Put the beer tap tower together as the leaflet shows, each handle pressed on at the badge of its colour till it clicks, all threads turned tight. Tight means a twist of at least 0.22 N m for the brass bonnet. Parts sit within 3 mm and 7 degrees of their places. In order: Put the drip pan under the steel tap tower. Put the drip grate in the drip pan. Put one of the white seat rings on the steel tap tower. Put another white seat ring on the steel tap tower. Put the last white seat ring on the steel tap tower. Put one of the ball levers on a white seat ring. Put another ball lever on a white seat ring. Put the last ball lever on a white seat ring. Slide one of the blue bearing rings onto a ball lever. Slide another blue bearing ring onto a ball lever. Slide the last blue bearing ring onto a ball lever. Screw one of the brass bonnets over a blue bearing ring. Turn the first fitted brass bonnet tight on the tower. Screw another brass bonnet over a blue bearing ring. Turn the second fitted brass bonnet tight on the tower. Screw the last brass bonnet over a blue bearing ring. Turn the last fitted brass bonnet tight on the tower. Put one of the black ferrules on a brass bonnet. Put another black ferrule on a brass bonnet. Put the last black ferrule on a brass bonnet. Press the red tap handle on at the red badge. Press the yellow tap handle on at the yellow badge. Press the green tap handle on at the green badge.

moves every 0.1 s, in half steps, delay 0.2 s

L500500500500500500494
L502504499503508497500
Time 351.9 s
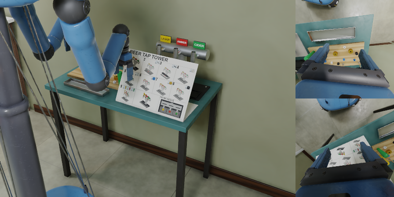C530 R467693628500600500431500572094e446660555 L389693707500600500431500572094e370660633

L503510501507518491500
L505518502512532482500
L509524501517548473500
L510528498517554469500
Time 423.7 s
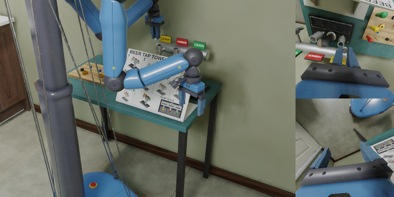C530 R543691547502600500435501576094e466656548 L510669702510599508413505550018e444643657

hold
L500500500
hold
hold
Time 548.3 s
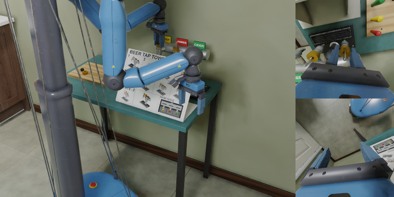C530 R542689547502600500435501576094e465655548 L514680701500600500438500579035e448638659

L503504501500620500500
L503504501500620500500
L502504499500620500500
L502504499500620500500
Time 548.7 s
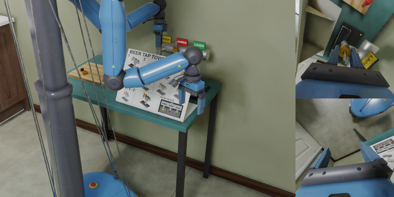C530 R542689547502600500435501576094e465655549 L514680701500600500522500598035e448638659

L502504499500620500500
L502504499500620500500
L501504497500620500500
L501504497500620500500
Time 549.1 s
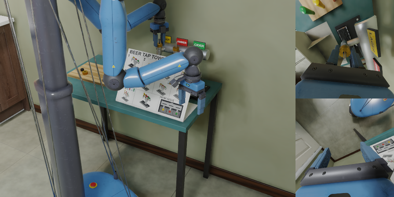C530 R543689547502600500435501576094e466655548 L514680702500600500594500534035e448638659

L501504497500620500500
L501504497500612500500
L499504498500570500500
L499504498500526500500
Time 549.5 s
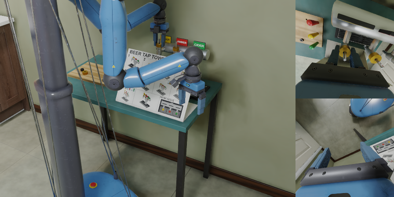C530 R543689547502600500435501576094e466655548 L514680702500600500586500449035e448638659

hold
hold
L499504498500502500510
L499504498501502502509
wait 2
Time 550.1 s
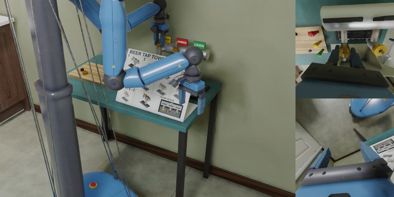C530 R543689547502600500435501576094e466655548 L514680702501600500574500433035e448638659

L499502498500500500500
hold
L500500500500492500500
L500500500500452500500
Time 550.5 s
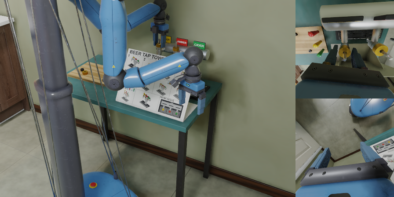C530 R543689547502600500435501576094e465655548 L514681701500600500574500432044e448638659

L500498500500408500500
L500498500500386500500
L501500502500382500500
L500500500500382500500
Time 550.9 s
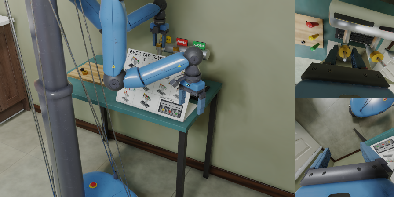C530 R543689547502600500435501576094e465655548 L514681701500600500593500463044e448638659

L500498500500382500500
L500498500500384500500
L500498500500384500500
L500500500500382500500
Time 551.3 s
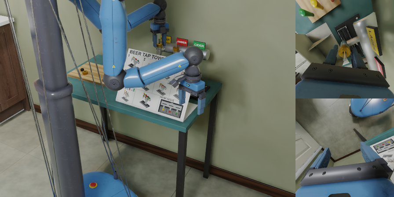C530 R543689547502600500435501576094e465655548 L514681701500600500592500539044e448638659

L500500500500382500500
L500500500500382500500
L500498500500382500500
L499498498500382500500
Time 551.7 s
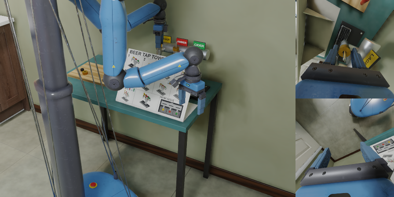C530 R543689547502600500435501576094e465655548 L514681701500600500518500598044e448638659

L499498498500382500500
L500500500500384500500
L500500500500384500500
L498500501500382500500
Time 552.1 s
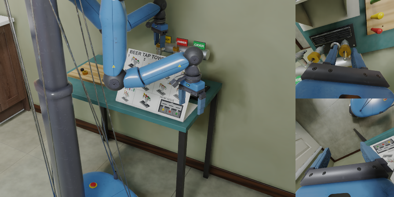C530 R543689547502600500435501576094e465655548 L514681701500600500443500582044e448638659

L498498501500382500500
L500498500500382500500
L500498500500382500500
L500500500500384500500
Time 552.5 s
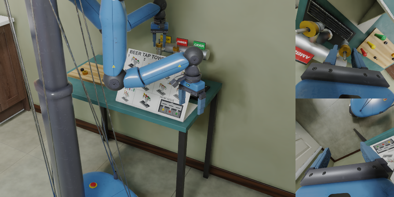C530 R543689547502600500435501576094e465655548 L514681701500600500400500497044e448638659

L500500500500384500500
L500498500500382500500
L500498500500382500500
L500498500500382500500
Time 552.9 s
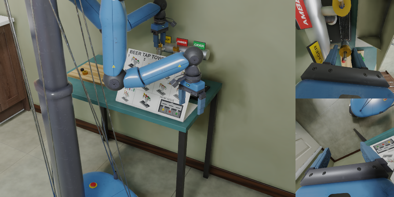C530 R543689547502600500435501576094e465655548 L514681701500600500431500428044e448638659

L499500498500390500460
L499500498502432499460
L500500500500476500460
L500500500500496500465
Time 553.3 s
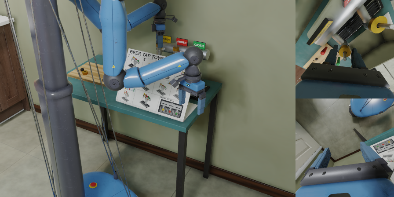C530 R543689547502600500435501576094e465655548 L514680701500600500521500402044e448638659

L500500500500508500500
L500500500500550500500
L500500500500594500500
L500500500500614500500
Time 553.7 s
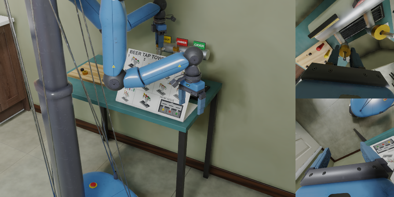C530 R543689547502600500435501576094e465655548 L514680701500600500531500405035e448638659

L500500500500618500500
L500500500500618500500
L501500502500618500500
L501500502500620500500
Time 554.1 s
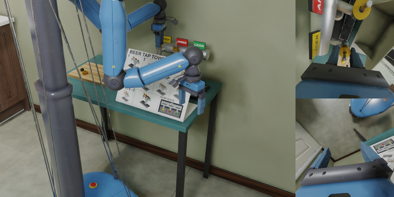C530 R543689547502600500435501576094e465655548 L514680701500600500453500412035e448638659

L501500502500618500500
L501500502500618500500
L501500502500618500500
L501500502500618500500
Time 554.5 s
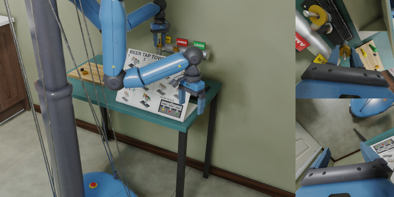C530 R543689547502600500435501576094e465655548 L514681701500600500405500470035e448638659

L501500502500618500500
L501500502500618500500
L501500502500618500500
L503500501500618500500
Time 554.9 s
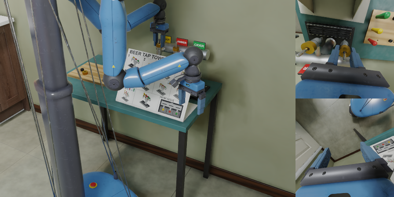C530 R543689547502600500435501576094e465655548 L514681701500600500423500564035e448638659

L503500501500618500500
L503500501500618500500
L503500501500620500500
L503500501500620500500
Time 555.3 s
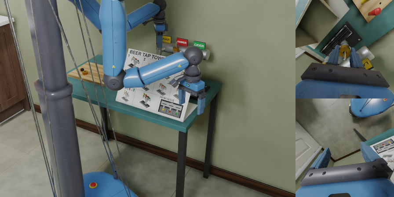C530 R542689547502600500435501576094e466655548 L514681701500600500502500600035e448638659

L503500501500618500500
L502500499500618500500
L502500499500618500500
L502500499500618500500
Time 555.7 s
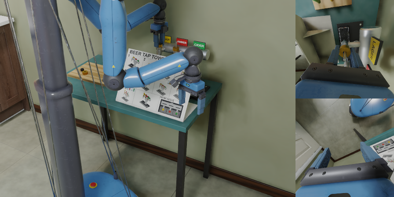C530 R543689547502600500435501576094e465655548 L514681701500600500579500561035e448638659

L502500499500618500500
L502500499500618500500
L502500499500610500500
L500500500500570500500
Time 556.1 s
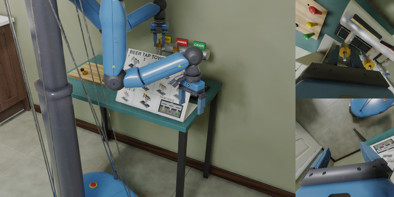C530 R543689547502600500435501576094e465655548 L514681702500600500597500477035e448638659

hold
L500498500500504500500
hold
L500498500500500500510
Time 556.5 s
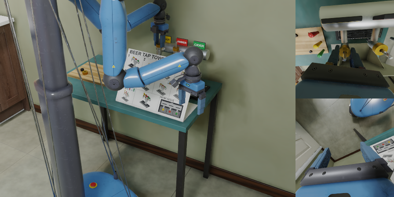C530 R543689547502600500435501576094e465655548 L514681701500600500572500431035e448638659

hold
hold
hold
L500500500500492500500
L500500500500450500500
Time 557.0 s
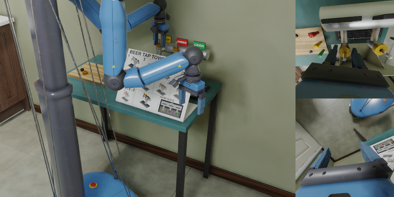C530 R543689547502600500435501576094e466655548 L514681702500600500572500431045e448638659

L499500498500406500500
L499500498500386500500
L499500498500382500500
L500500500500382500500
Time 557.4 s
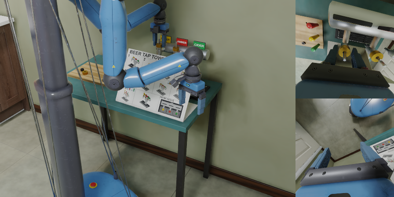C530 R543689547502600500435501576094e465655548 L514681701500600500592500461045e448638659

L500500500500382500500
L498500501500382500500
L498498501500382500500
L500498500500382500500
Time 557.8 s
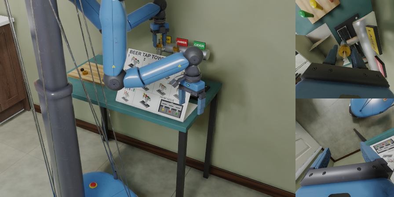C530 R543689547502600500435501576094e465655548 L514681701500600500593500537045e448638659

L500500500500382500500
L500500500500382500500
L500500500500382500500
L500500500500382500500
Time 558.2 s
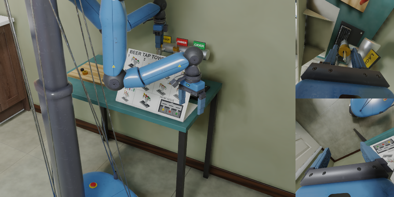C530 R543689547502600500435501576094e465655548 L514681701500600500530500595045e448638659

L500500500500382500500
L500498500500382500500
L499498498500382500500
L499498498500382500500
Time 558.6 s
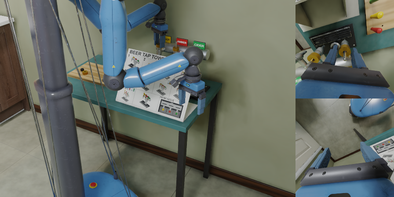C530 R543689547502600500435501576094e465655548 L514681701500600500435500576045e448638659

L500500500500380500500
L500500500500382500500
L500500500500382500500
L500500500502382499500
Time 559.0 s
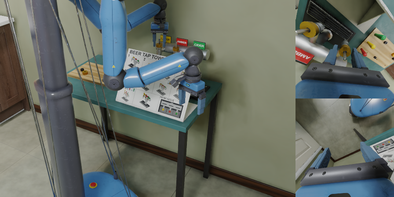C530 R543689547502600500435501576094e465655548 L514681701500600500400500497045e448638659

L500498500502382499500
L500498500500382500500
L498500501500382500500
L498500501500382500500
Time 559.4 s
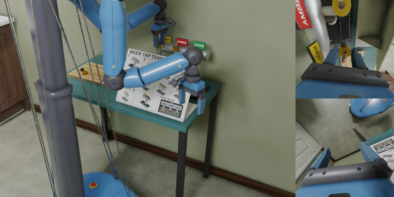C530 R543689547502600500435501576094e465655548 L514681701500600500439500420045e448638659

L500500500500390500460
L500500500500432500460
L499500498500476500460
hold
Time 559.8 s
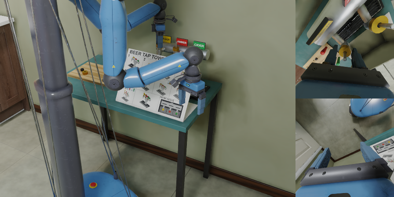C530 R543689547502600500435501576094e465655548 L514681702500600500522500402045e448638659

L500498500502500499465
hold
L500498500500508500500
L500498500500550500500
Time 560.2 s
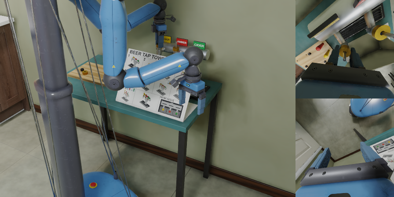C530 R543690547502600500435501576094e465655548 L514681701500600500532500405035e448638659

L500498500500594500500
L500498500500614500500
L500498500500618500500
L500498500500618500500
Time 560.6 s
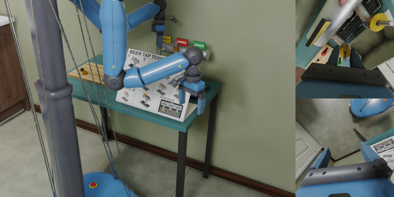C530 R543689547502600500435501576094e465655548 L514681701500600500496500400035e448638659

L500498500500618500500
L500498500500618500500
L501498502500618500500
L501498502500618500500
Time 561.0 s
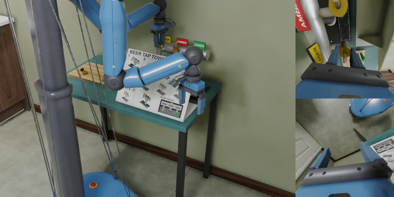C530 R543689547502600500435501576094e465655548 L514681701500600500420500440035e448638659

L501498502500618500500
L501498502500618500500
L501498502500618500500
L501498502500618500500
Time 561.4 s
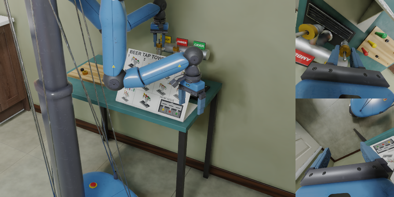C530 R543689547502600500435501576094e465655548 L514681701500600500403500525035e448638659

L501498502500618500500
L501498502500618500500
L503498501500618500500
L503498501498618501500
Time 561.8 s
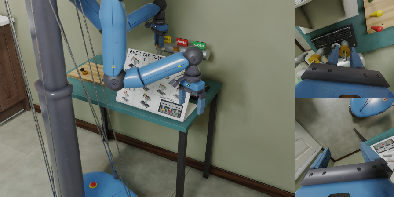C530 R543689547502600500435501576094e465655548 L514681701500600500448500586035e448638659

L503498501498618501500
L502498499500618500500
L502498499499618498500
L502498499498618501500
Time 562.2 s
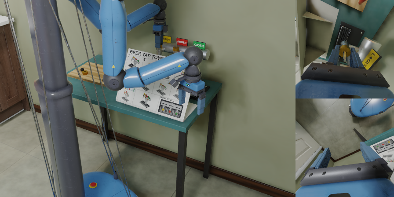C530 R542689547502600500435501576094e465655548 L514681701500600500544500590035e448638659

L502498499500620500500
L502498499500620500500
L502498499500618500500
L500498500500618500500
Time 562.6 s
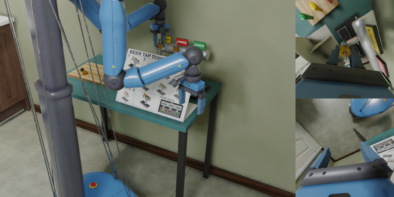C530 R543689547502600500435501576094e466655548 L514681701500600500598500522035e448638659

L500498500498610501500
L500498500498568501500
L500498500500524500500
hold
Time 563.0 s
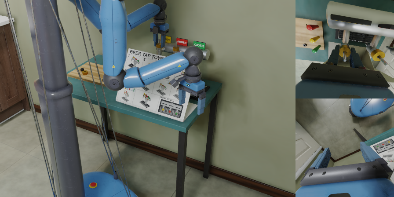C530 R543689547502600500435501576094e465655548 L514681701500600500579500439035e448638659

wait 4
L500496500
hold
hold
L500496500500500500510
hold
hold
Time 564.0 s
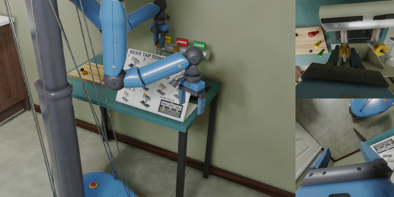C530 R543689547502600500435501576094e465655548 L514681701500600500573500431035e448638659

hold
hold
hold
L497500499500476500500
L497500499500434500500
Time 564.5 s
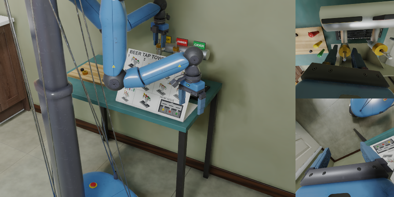C530 R543689547502600500435501576094e465655548 L514681702500600500573500431045e448638659

L500500500500404500500
L500500500500394500500
L500500500500394500500
L500500500500394500500
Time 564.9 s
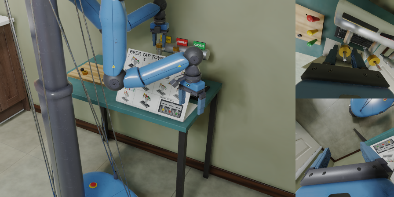C530 R543690547502600500435501576094e465655548 L514681701500600500595500467045e448638659

L500500500500394500500
L499498498500394500500
L499498498500394500500
L500500500500394500500
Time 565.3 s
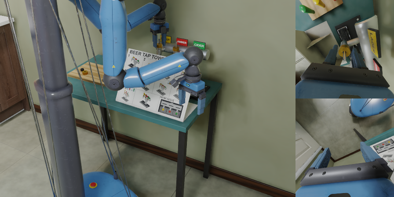C530 R543690547502600500435501576094e465655548 L514681701500600500584500554045e448638659

L500500500501394502500
L500500500500394500500
L500500500500394500500
L498500501500392500500
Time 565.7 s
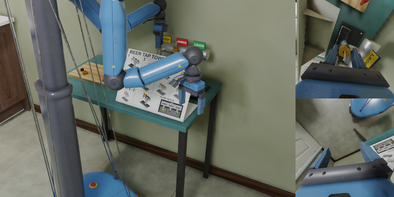C530 R543689547502600500435501576094e465655548 L514681701500600500519500598045e448638659

L500498500500394500500
L500498500500394500500
L500498500500418500460
L500500500500460500460
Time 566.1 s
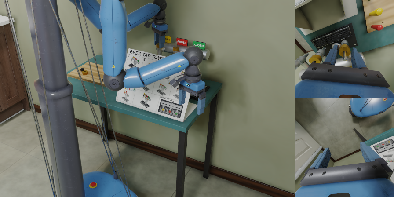C530 R543689547502600500435501576094e465655548 L514681701500600500443500582045e448638659

L500500500500490500460
L500500500500500500464
hold
hold
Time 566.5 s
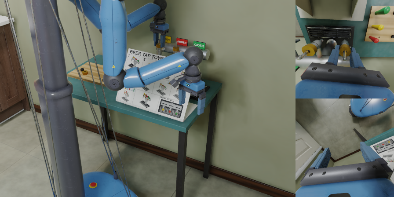C530 R543689547502600500435501576094e465655548 L514681701500600500422500563035e448638659

L500500500500524500500
L500500500500564500500
L500500500500592500500
L500500500500600500500
L500500500500602500500
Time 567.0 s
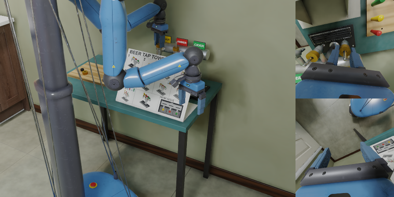C530 R543689547502600500435501576094e465655548 L514681701500600500446500584035e448638659

L498500501500602500500
L498500501500602500500
L498500501498602501500
L498500501498602501500
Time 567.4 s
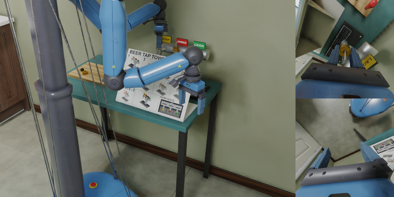C530 R543690547502600500435501576094e465655548 L514681701500600500520500598035e448638659

L498500501500604500500
L500500500500606500500
L500500500498604501500
L500500500498582501500
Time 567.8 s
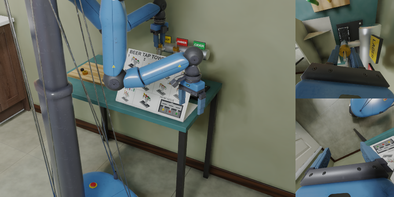C530 R543689547502600500435501576094e466655548 L514681701500600500582500557034e448638659

L500500500500542500500
hold
L499500498500504500500
hold
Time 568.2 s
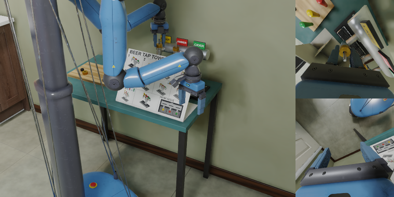C530 R543689547502600500435501576094e466655548 L514681702500600500599500515035e448638659

L499500498500502500513
hold
hold
hold
hold
